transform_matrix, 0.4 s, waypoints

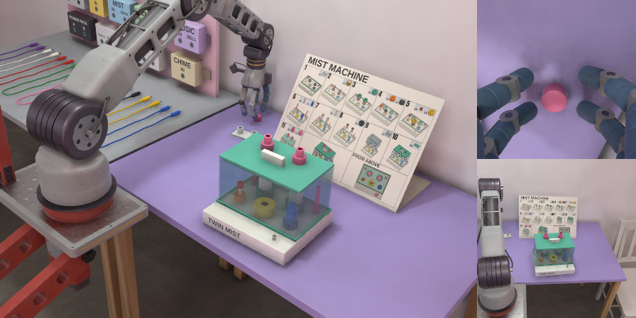R 1005 73 793, -1 0 -100, 97 23 -1, 39, tips 18 -28 147, 18 27 147, -18 27 147, -18 -27 147. Base. Camera -274 -971 1634, 64 55 -53, 66 -75 3
matrix: -0.225 0.974 -0.006 1.005 0.974 0.225 0.001 0.073 0.003 -0.006 -1.000 0.793; gripper: 0.039; thumb: 0.018 -0.028 0.147; index: 0.018 0.027 0.147; middle: -0.018 0.027 0.147; ring: -0.018 -0.027 0.147
base: 0.000 0.000 0.000

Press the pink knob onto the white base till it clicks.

matrix: -0.225 0.974 -0.007 1.003 0.974 0.225 0.002 0.074 0.003 -0.006 -1.000 0.778; gripper: 0.025; thumb: 0.018 -0.021 0.147; index: 0.018 0.019 0.147; middle: -0.018 0.020 0.147; ring: -0.018 -0.020 0.147
